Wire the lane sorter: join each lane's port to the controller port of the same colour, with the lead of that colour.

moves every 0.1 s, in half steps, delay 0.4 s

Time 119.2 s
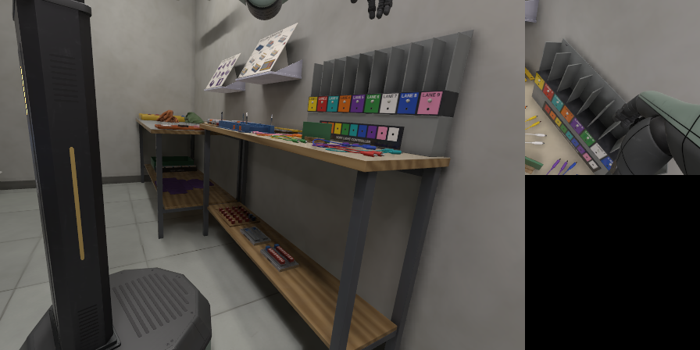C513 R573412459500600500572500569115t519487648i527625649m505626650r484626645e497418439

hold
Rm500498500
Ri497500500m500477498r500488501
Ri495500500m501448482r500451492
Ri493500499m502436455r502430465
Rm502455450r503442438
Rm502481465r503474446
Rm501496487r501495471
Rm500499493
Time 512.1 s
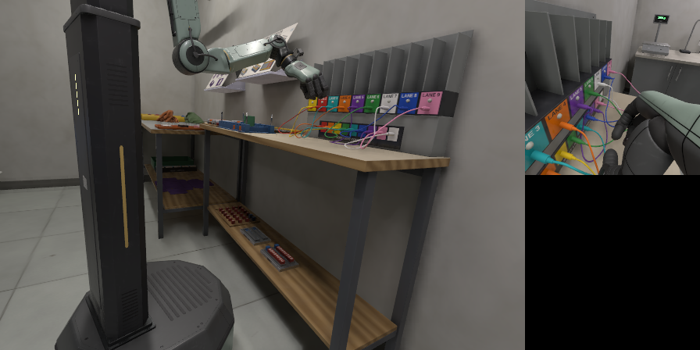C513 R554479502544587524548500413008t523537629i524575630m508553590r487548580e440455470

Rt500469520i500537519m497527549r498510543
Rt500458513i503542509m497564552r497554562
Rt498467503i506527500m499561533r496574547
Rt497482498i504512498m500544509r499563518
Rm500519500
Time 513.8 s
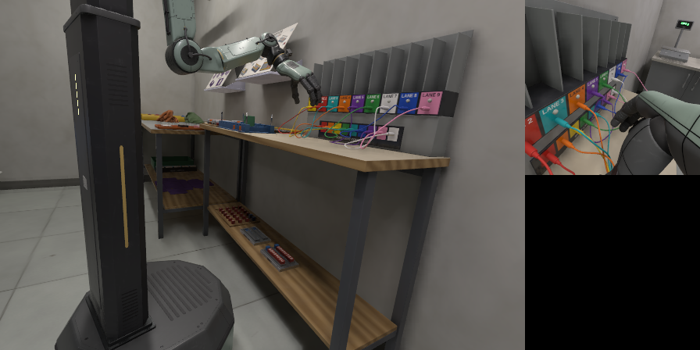C513 R542478513534590528568498426084t519507649i527608650m505611650r484611645e434456467

R443496558493464507500t500508500i500490500m500489500r500489500
R445498559493466507500t500502500i500495500m500495500r500494500
R448498559493466507500t500502500i501495500m500495500r500495500
R454500560492466506500t500503500m500496500r500496500
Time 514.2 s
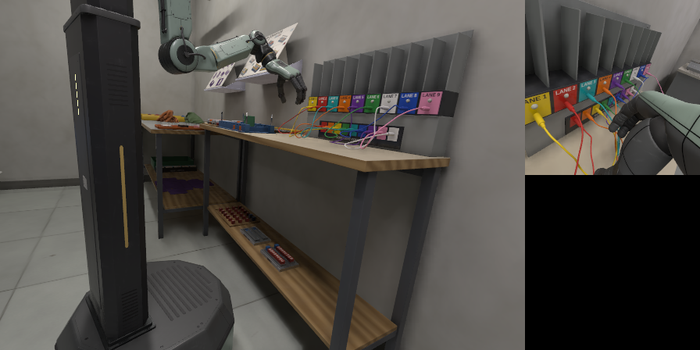C513 R528477526521593529584497447057t519520649i527594650m505596650r484597645e431456465

R457502561491466504500t501508499i500494499m500497500
R461502560489466502500t500501500i500499500
R464502561489466502500t500499500i500501500
R465504562490466499500t500498500
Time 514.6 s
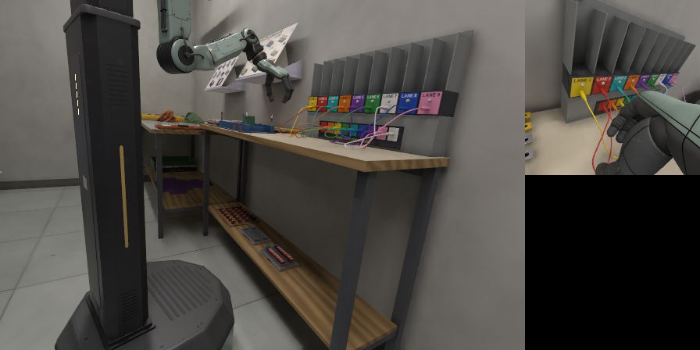C513 R516477539510596527596498471043t519524649i527586650m505587650r484588646e432456466

R466506561490468499500
R466506561490468499500
R468504563490466499500
R468504563490466499500
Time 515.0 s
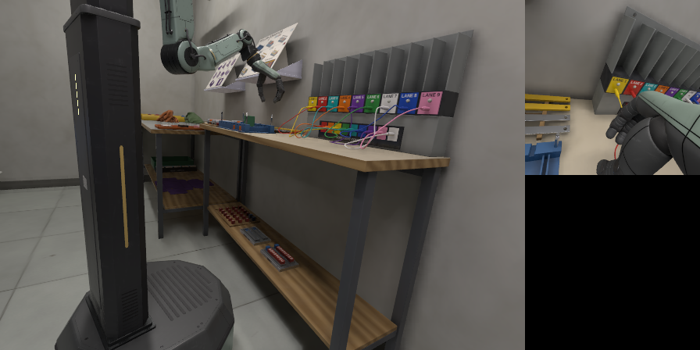C513 R507478553503598519600498497038t520527649i527584650m505585650r484586645e434456471

R468506563490466499500
R466508561490466499500
R466510564490468499500
R462516569494470499500
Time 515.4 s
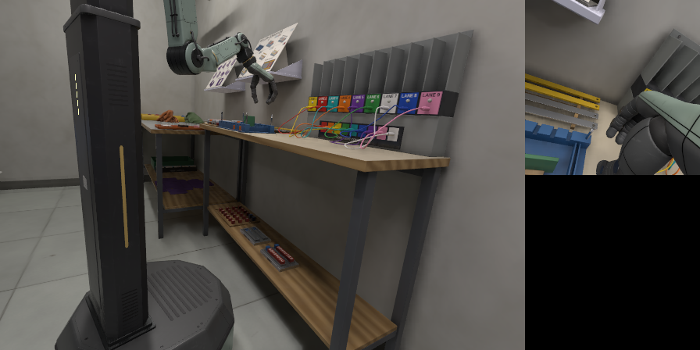C513 R499479566500599511597498523038t520527648i527585650m505585650r484586645e436455478

R460520570496474498500
R467518558497480499500
R476514543500486500500
R489508519
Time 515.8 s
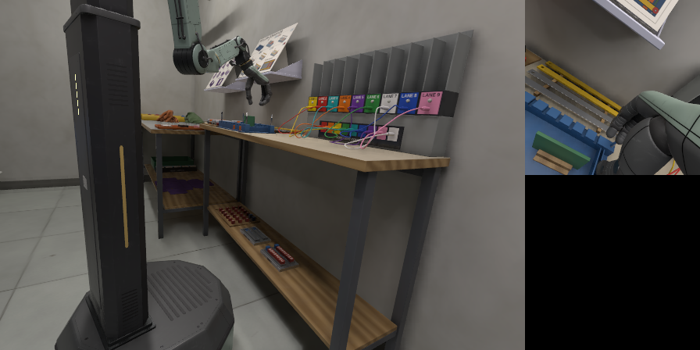C513 R491481581499600502588500547038t520527648i527585650m505585650r484586645e438453487

R498502504502498499500
hold
R500500500
R501504502
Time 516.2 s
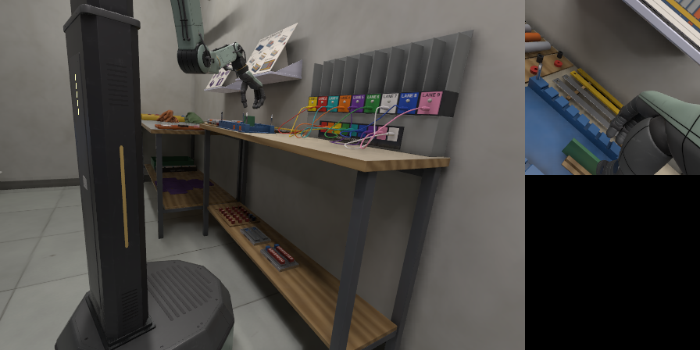C513 R485485592500600500581500559038t520527648i527585650m505585650r484586645e438451492

R500520500
R500536500
R500550500
R500556500
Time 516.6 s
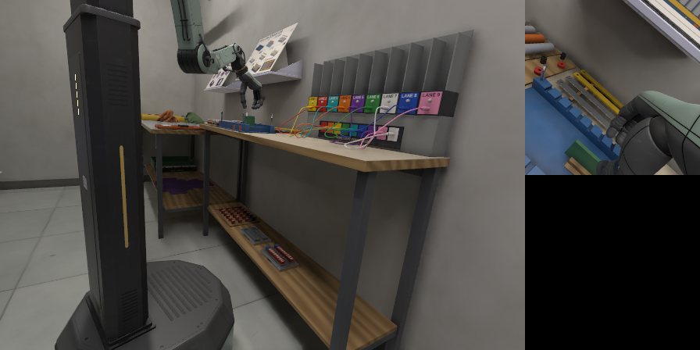C513 R485485592500600500581500559038t520527648i527585650m505585650r484586645e438451492

R499558498
R499556498
R500554500
R500546500
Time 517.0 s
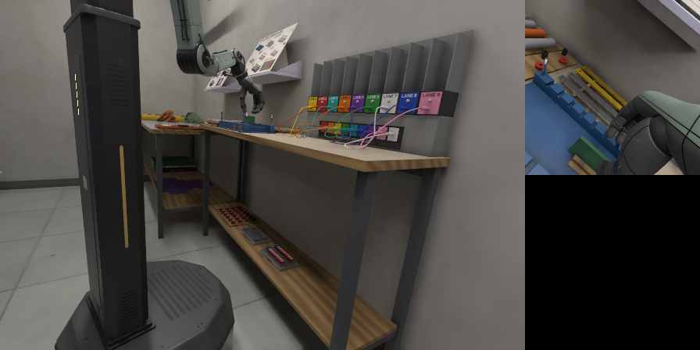C513 R485493592500600500581500559039t520527648i527585650m505585650r484586645e438452490

R500536500
R500524500
R500512500
hold
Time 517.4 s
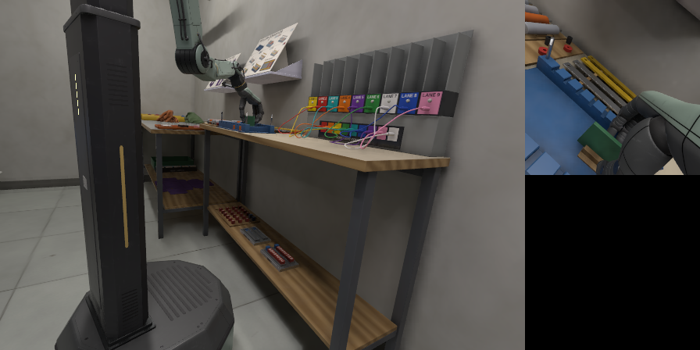C513 R485507592500600500581500559039t520527648i527585650m505585650r484586645e437452489

hold
Ri500499500
Rt500503500i500496500m500497500r500496500
Rt500505500i500495500m500496500r500495500
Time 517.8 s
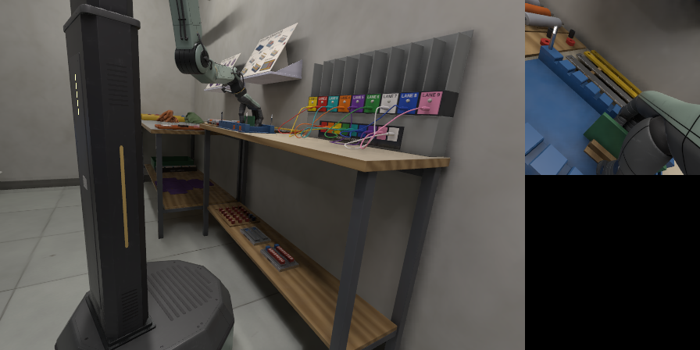C513 R484511592501600500581499559038t520527648i527585650m505584649r484586645e437452488

Ri500495500m500496500r500495500
Rt500504500i500495500m500496500r500495500
Rt499503500i500495500m500496500r500495500
Rt499503500i500495500m500496500r500495500
Rt500504500i500495500m500496500r500495500
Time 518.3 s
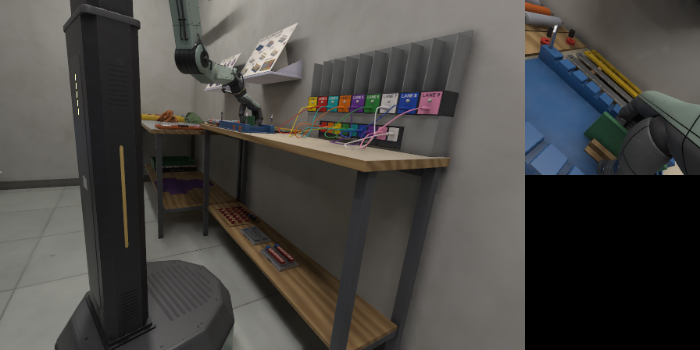C513 R485511592500600500581499559031t520531648i527581650m505580649r484581645e437452488

Rt500501500i500499500m500501500r500495500
Rt501507498i500497498m500499499
Rt501513497i500494498m500498499
Rt501515496i499491497m500496499
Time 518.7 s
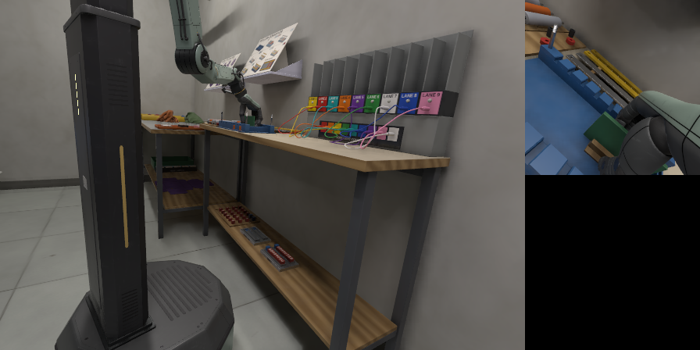C513 R485511592500600500581500559023t519533649i527575650m505576650r484575646e437452488

Rr500497499
R500492500t501514496i499488497m500497499
R500480500
R500464500
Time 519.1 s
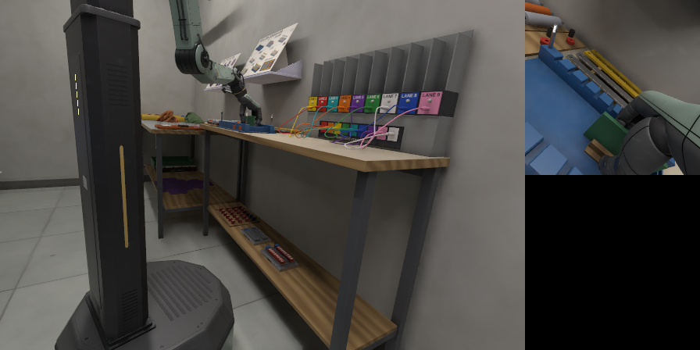C513 R485511592500600500581500559021t520535648i528576650m505575649r484572646e437452488

R500448500
R502438499
R502434499
R500440500
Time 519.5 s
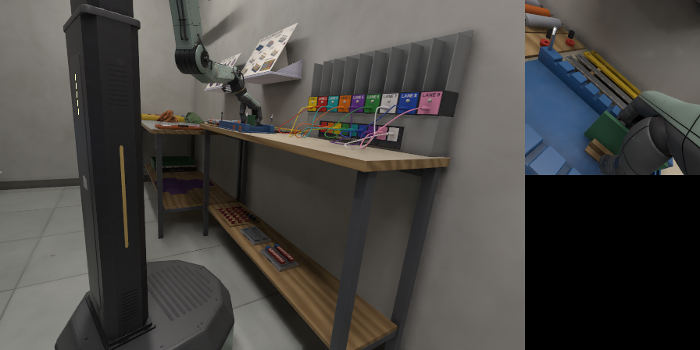C513 R485508592500600500581500559020t519536648i527575651m505574649r483572646e437452488

R498450501
R500466500
R500486500
R500498500
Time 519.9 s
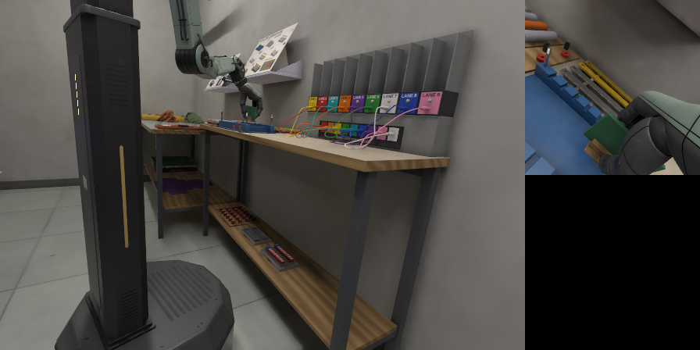C513 R485495592500600501581499559019t519536648i527574650m505575649r484569645e437452489

hold
hold
R499506503496500498500
R498518504490502492500
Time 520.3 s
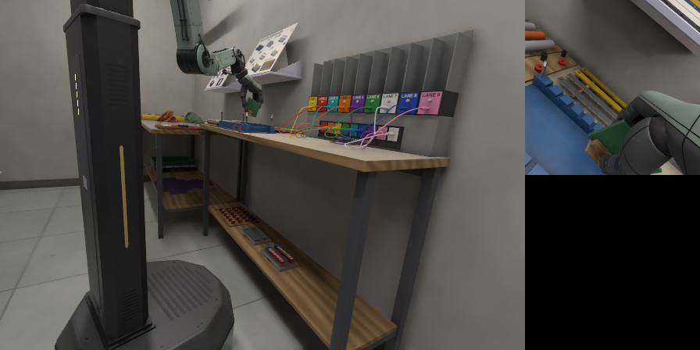C513 R485489592500600500581500559018t519537648i527574650m505574649r484569645e438452490

R496530505487502487500
R494536506484502484500
R494538506482502483500
R494538506482502483500
R494538506483502482500
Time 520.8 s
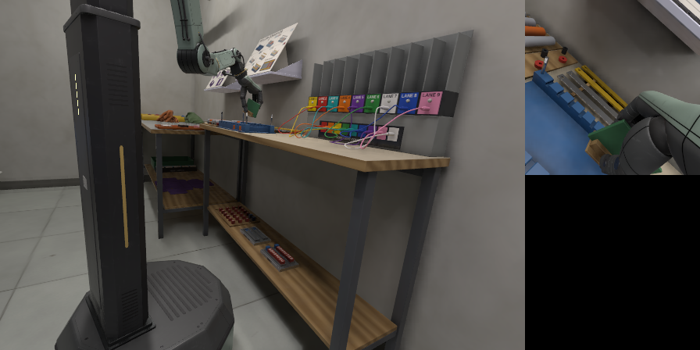C513 R485492592504600495581499558018t519537648i527574650m505574649r484569645e437451493

R493538504483502482500
R495536503488500489500
R498534501
R500528500
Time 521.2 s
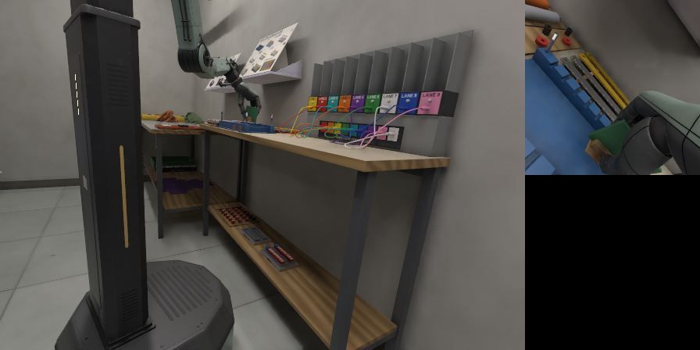C513 R484500593516597481582497557018t519537648i527574650m505574649r484569645e436449499

R500522500500500500500
R500512500
hold
hold
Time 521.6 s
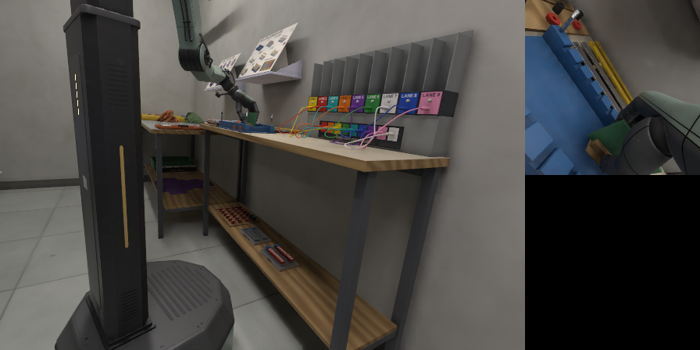C513 R483508594523594474582496557018t519537648i527574650m505574649r484569645e435448503

R500504500t502512497
Rt501506499i500495499m500499500
R500504500t500501500i500501500m500501500
R500506500t500500499r500501500
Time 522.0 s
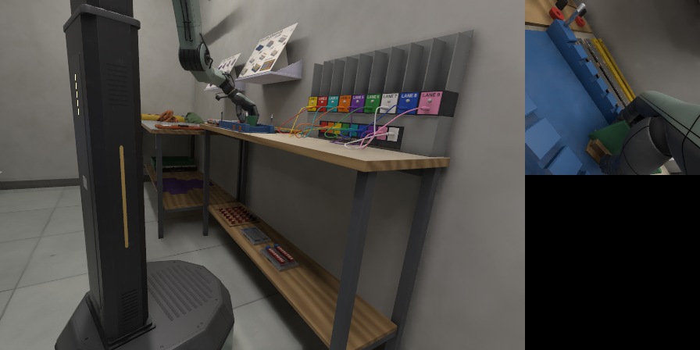C513 R483510594523594474582495557018t519537648i527574650m505574649r484569645e435448503

Rt500500499i500501500
Ri500501500m500501500r500502500
R502500499501500502500t500499500i500502500m500502500r500503500
R502498496509500506500t500495500i500507500m500506500r500506500
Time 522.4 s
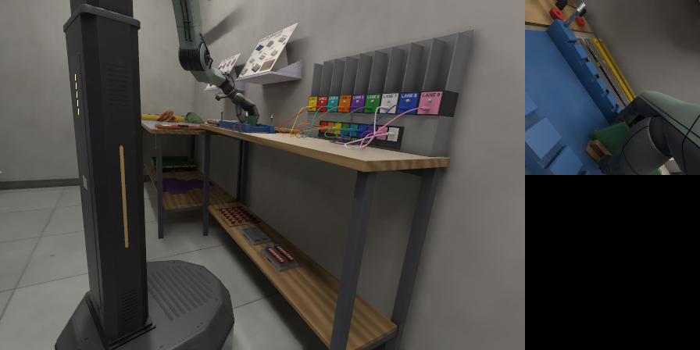C513 R483511594523594474582495557020t519535649i527575651m505574649r484569645e435448503

R504500495516498513500t501491501i500511500m500509501r500512500
R506500494522498519500t501493501i500507500m500507501r500512501
R506500491525498522500t501498501
R506500491525498522500
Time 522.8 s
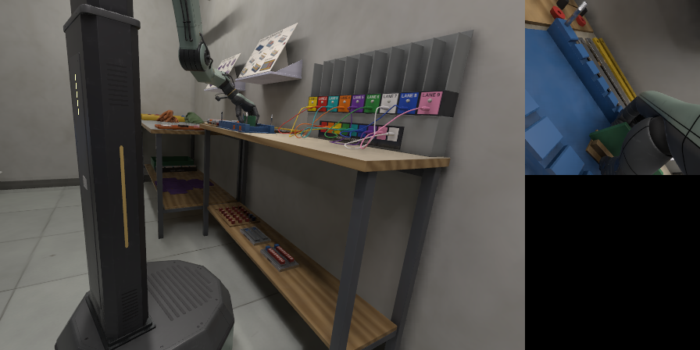C513 R483511594522594476582496557024t519534648i527577650m505577649r484572645e435448501

R507500493526498521500t500501500
R506500494525498522500r500501500
R504502492521498520500
R504502495512500511500
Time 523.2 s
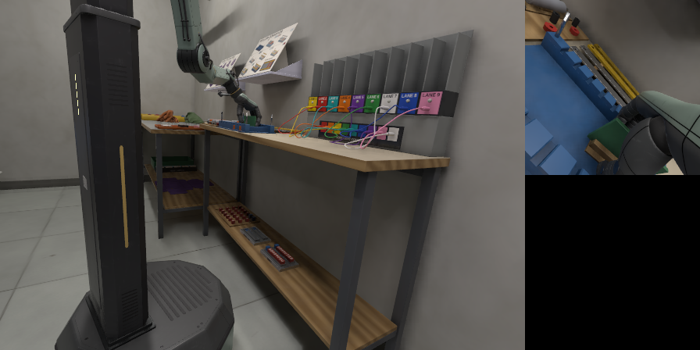C513 R484511593508599492581498558039t519527649i527586651m505585650r484584646e437452491

Rm500502500
hold
R501502502500500500500m500503501
hold
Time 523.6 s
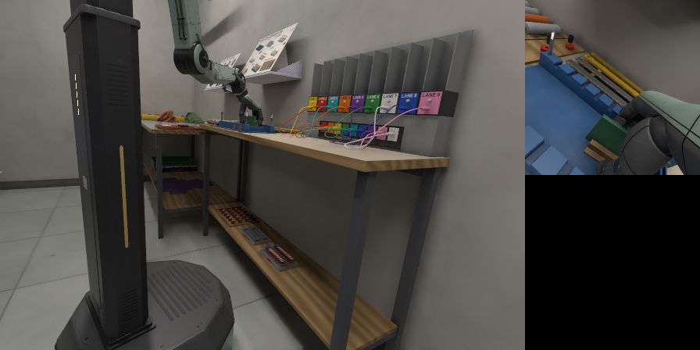C513 R484511592493599509581500559038t520528649i527585651m505583650r484586646e437453484

Rt500502500i500496500m500500501r500498500
Rt500505500i500493499m500496500r500494500
Rt500505500i500493500m500495500
Rt500505500i500494500m500495500r500494500
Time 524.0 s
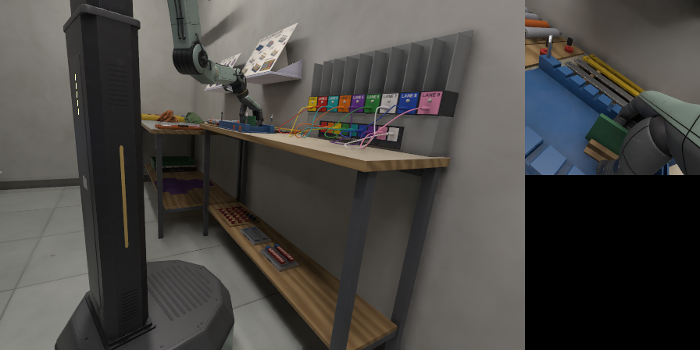C513 R484511592493599510581500559038t520528649i527585651m505583650r484586646e437453484

Rt500505500i500495500m500499500r500494500
Rt500504500i500493500m500501500r500494500
Rt500499500i500494500r500494500
Rt500504499i500498499m500498500r500498499
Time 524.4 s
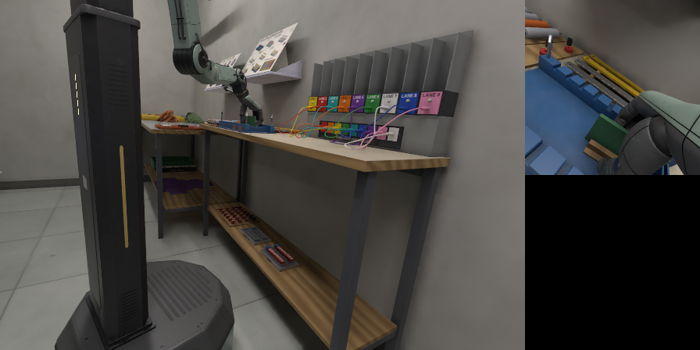C513 R484511592493599510581500559028t520532649i527579650m505580650r484580646e437453484

Rt500511497i500496498m500496499r500498499
Rt501518495i500494497m500495498r500498499
R500498500i500492497
R502494499i500491497m500496499
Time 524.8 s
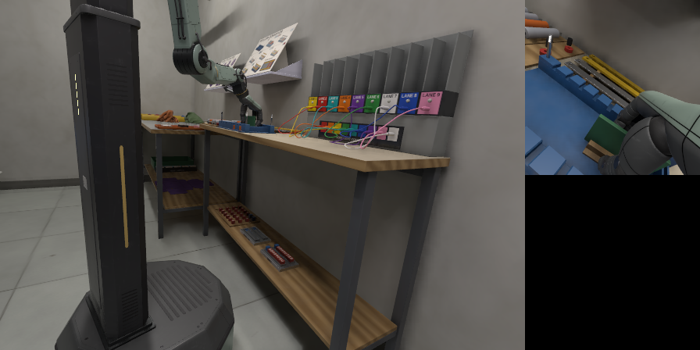C513 R484511592493599510581500559025t520533649i527573651m505580650r484574646e437453484

R502484499i500490497
R500474500
R500466500t500515496
R500458500
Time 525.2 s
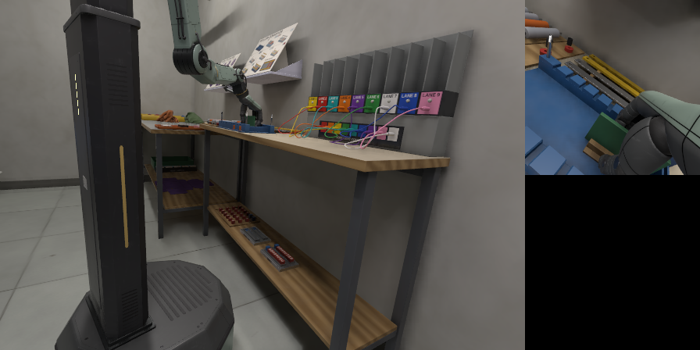C513 R484511592493599510581500559021t520536648i527575650m505578649r483574646e437453484

R500454500
R500452500
R500454500
R500460500
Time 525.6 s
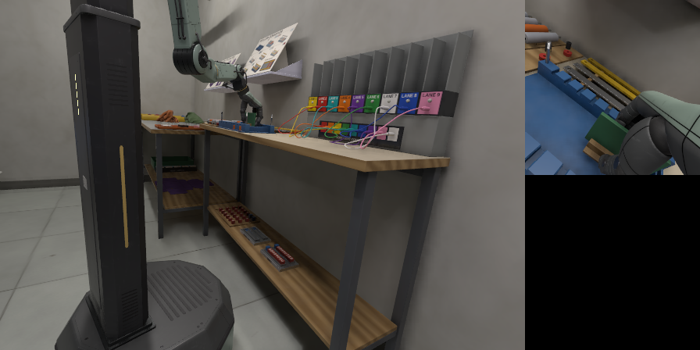C513 R484505592493599510581500559021t520536648i527574650m505577650r483574646e437453484

R501468502
R501480502
hold
hold
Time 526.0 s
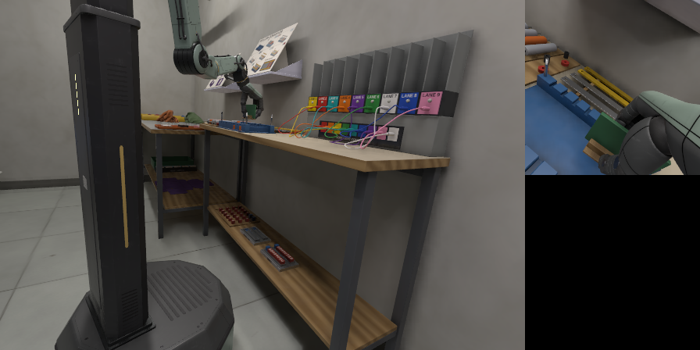C513 R484496592493599510581500559021t520536648i527574650m505577650r483574646e437453485

hold
R505500487
R513500472500498500500
R519498461500496500500
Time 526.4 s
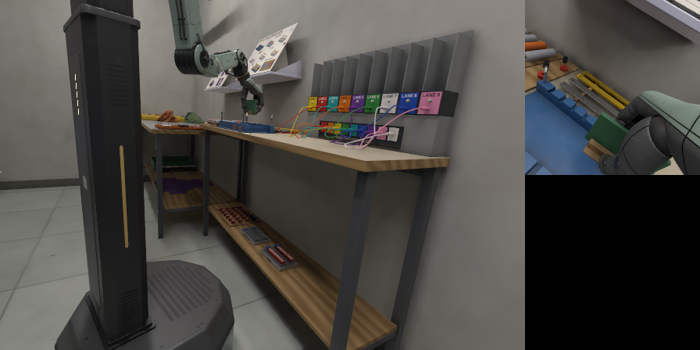C513 R485491592493599510581500559021t520536648i527574650m505577650r483574646e438453486

R526498449500496500500
R531500435500494500500
R536498428500494500500t499515496r501497499
R540498423500494500500
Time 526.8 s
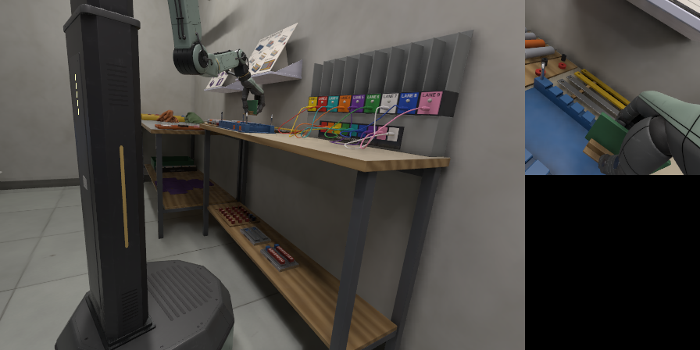C513 R487491587493599510580500560021t520536648i527574650m505577650r483574646e437454482

R542498419500494500500
R542498416499494498500
R541498417497494499500
R542500419498494501500
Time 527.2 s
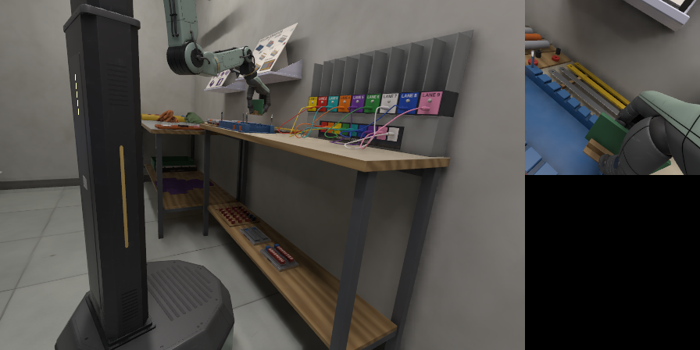C513 R495491571492599510577500564021t520536648i527574650m505577650r484574646e435455472

R543500420500494500500
R545500419499494498500
R546498421497492499500
R547500420497492499500
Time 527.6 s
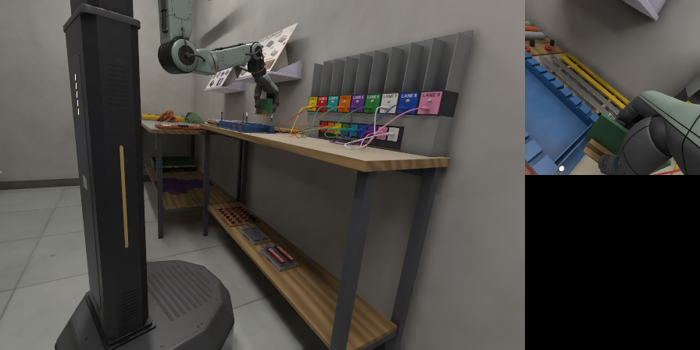C513 R504491552491599510574500568021t520536648i527574650m505577650r484574646e431456465

R550502423500492500500
R552502424498492501500
R552500424497492499500
R552500424497492499500
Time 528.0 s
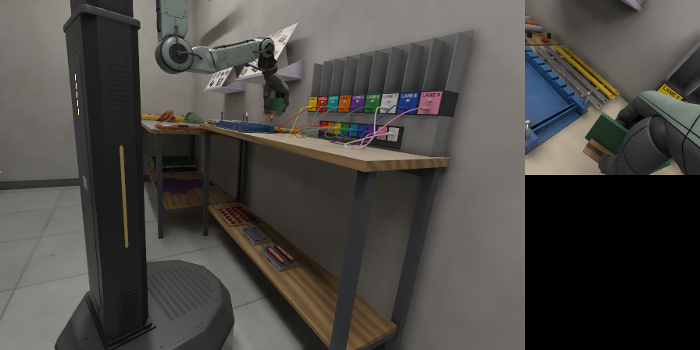C513 R514490534491599509570500572021t520536648i527574650m505577650r484574646e430456463

R552502424497492499500
R553500425500492500500
R552500427500492500500
R548500429497492499500
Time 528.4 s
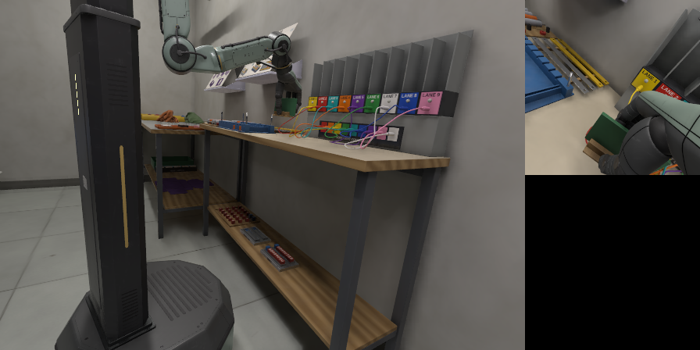C513 R526491517490599508565500576021t520536648i527574650m505577650r484574646e435456464

R546502435497492499500
R542510445498494501500
R536522454498496501500
R530538465499496498500
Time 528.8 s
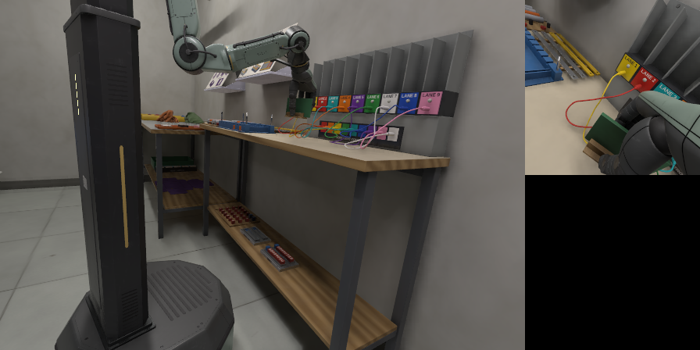C513 R537491500490599508559500580021t520536648i527574650m505577650r484574646e446455464

R525550476
R519554482499498498500
R514552488
R508546494
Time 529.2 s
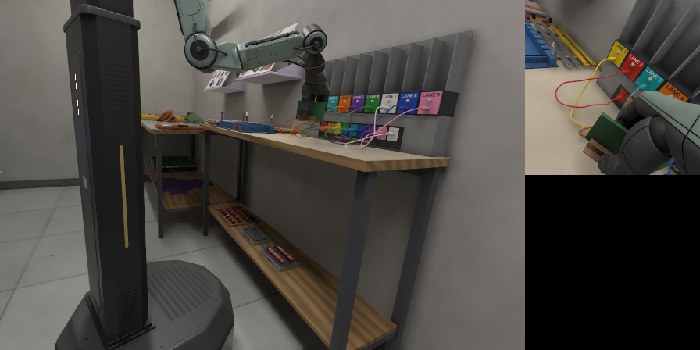C513 R546496490489599507556500583021t520536648i527574650m505577650r484574646e454453461

R503538498
R500528500
R498518501
R498510501t501515496
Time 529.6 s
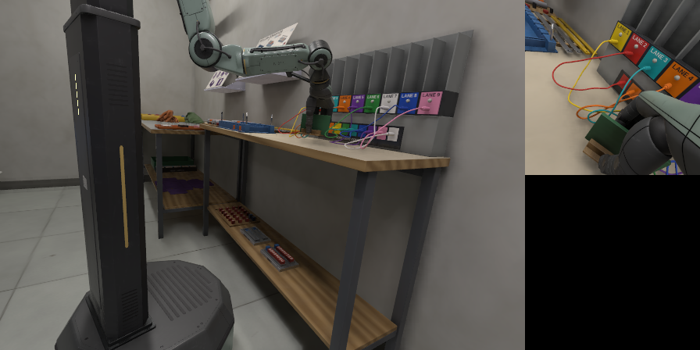C513 R549508487490599507555500584021t520536648i527574650m505577650r484574646e457452461

hold
hold
Rt500513497i500493498m500497499r500499499
Rt500503499i500501500m500503500r500505500
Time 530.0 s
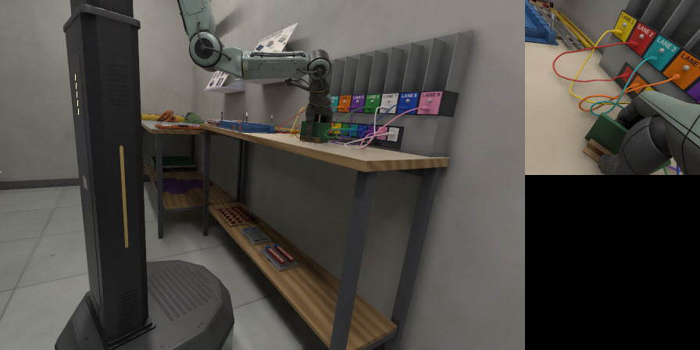C513 R549513487490599507555500583021t520536648i527574650m505577650r484574646e457452461

Rt499492500i500511500m500509500r500506499
Rt499488500i500514500m500511500r500513500
R500502500t499488501i500512500m500509501r500511500
Rt500494500i500505500m500504500
Rm500501500
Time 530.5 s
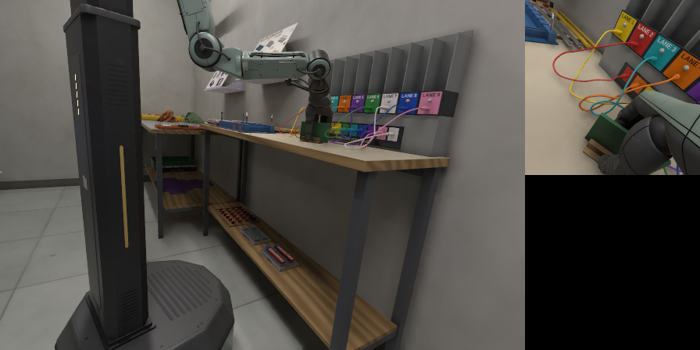C513 R549513487490599507555500583025t520534648i527578650m505580649r484578645e457452461

hold
hold
hold
R500498500
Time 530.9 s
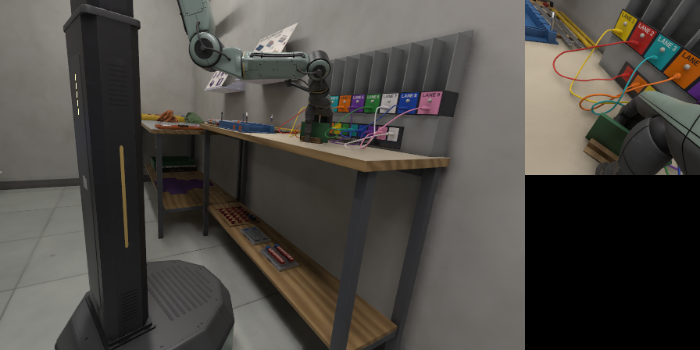C513 R549513487490599507555500583046t519524648i527589650m505589650r484589645e457452461

hold
R500492500
R500476500
R500456500
R500436500
R500420500
R500412500
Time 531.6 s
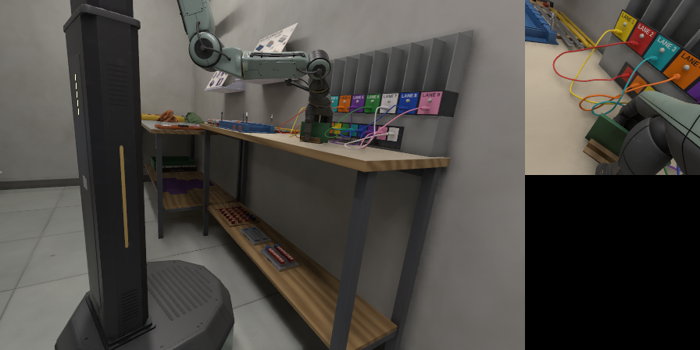C513 R549511487490599507555500583046t519524648i527589650m505589650r484589645e457452461

R493410497
R486410493
R472416483
R456426474
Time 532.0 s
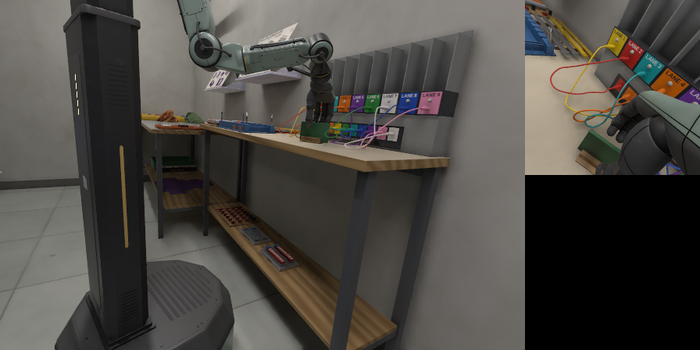C513 R549496487491599507555500583046t519524648i527589650m505589650r484589645e458452461

R447438471
R448446473
R457454476
R465464480
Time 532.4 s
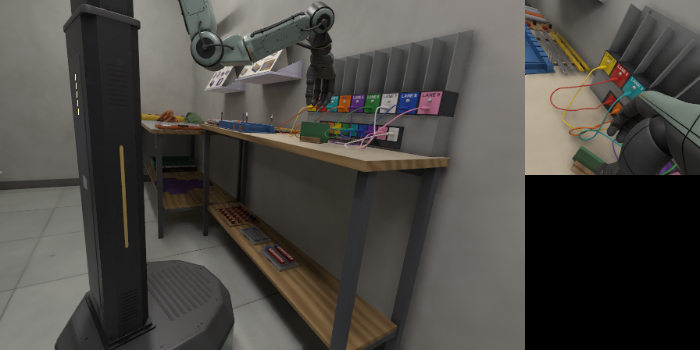C513 R545477484491599507555499583046t519524648i527589650m505589650r484589645e457452460

R477478487
R489492495
hold
hold
